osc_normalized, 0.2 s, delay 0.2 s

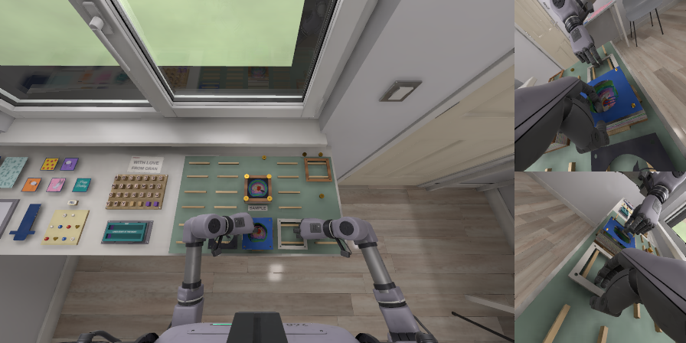R 234 -205 28, 0 -1 -100, 2 100 -1, 25, tips 15 27 124, 22 67 125, 5 67 125, -11 40 66, -27 38 59. L 247 48 56, -5 -1 -100, -19 98 0, 7, tips 15 -30 108, 22 -59 109, 5 -44 66, -12 -42 58, -28 -40 53. Base. Head 0 69. Camera 216 0 814, 36 0 -93, 0 -100 0

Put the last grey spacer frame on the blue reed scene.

[0.000, 0.000, 0.000, 0.000, 0.000, 0.000, 0.49, 0.000, 0.000, 0.000, 0.000, 0.000, 0.000, 0.000, 0.000, 0.000, 0.000, 0.000, 0.000, 0.000, 0.000, 0.000, 0.000, 0.000, -0.019, 0.000, 0.000, 0.000, 1.00, 0.000, 0.000, 0.000, 0.000, 0.000, 0.000, 0.000, 0.000, 0.000, 0.000, 0.000, 0.000, 0.000, 0.000, 0.000, 0.000, 0.000, 0.000, 0.000, 0.000]
